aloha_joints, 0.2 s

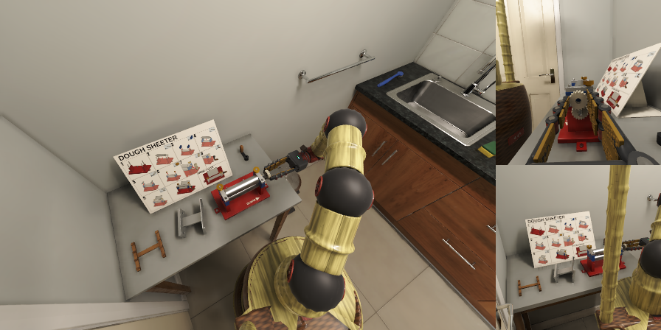R joints 36 47 36 73 47 111 17, 465 -79 976, -20 98 7, 98 20 0, 37. Torso joints 251. Base. Camera 47 165 1731, 54 -17 -83, -31 -95 0
[0.622, 0.824, 0.621, 1.276, 0.814, 1.940, 0.296, 0.28, 0.251, 0.000, 0.000, 0.000]

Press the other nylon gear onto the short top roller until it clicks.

[0.621, 0.822, 0.621, 1.277, 0.816, 1.940, 0.297, 0.22, 0.251, 0.000, 0.000, 0.000]
